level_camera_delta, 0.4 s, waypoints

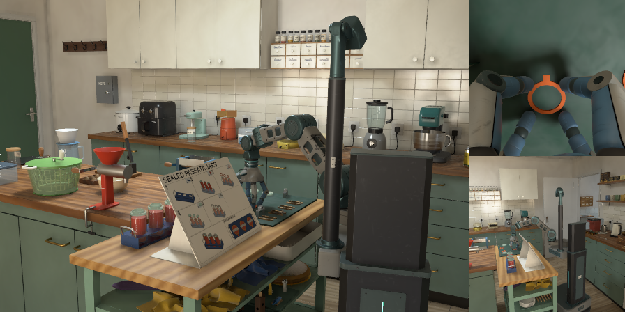R 75 553 2024, 0 100 0, -18 0 98, 57, tips 0 -38 157, 37 0 157, 0 38 157, -37 0 157. Base. Camera 578, 0 17 99, 100 -1 0

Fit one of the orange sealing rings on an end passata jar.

R500500500500500500490t500505500i495500500m500495500r504500500 B500500500
